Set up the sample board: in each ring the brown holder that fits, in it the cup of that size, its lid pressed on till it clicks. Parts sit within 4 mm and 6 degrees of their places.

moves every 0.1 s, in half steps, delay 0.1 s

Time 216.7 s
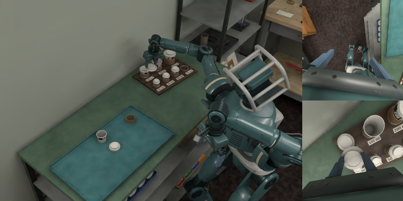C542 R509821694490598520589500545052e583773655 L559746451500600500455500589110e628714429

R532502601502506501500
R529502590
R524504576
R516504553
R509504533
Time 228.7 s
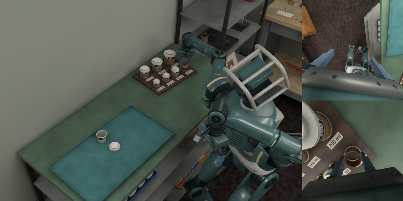C542 R565839718500600501597499524048e604780653 L559746451500600500455500589110e628714429

hold
R500506500
R500516500
R500522500
R500522500
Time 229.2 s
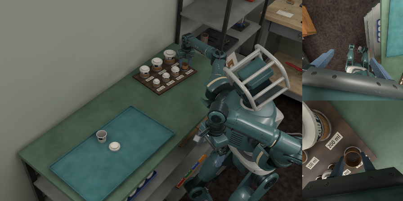C542 R565842718501600501597499523048e604781653 L559746451500600500455500589110e628714429

R500516500e496512502
R500508500e496514502
Re500508500
hold
hold
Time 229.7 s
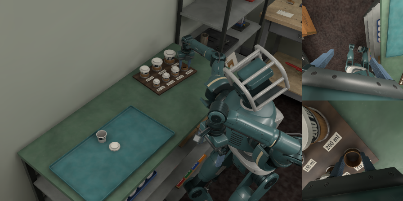C542 R565844718500600501597499523048e604783653 L559746451500600500455500589110e628714429

R500500500500500500517
hold
hold
hold
R500496500
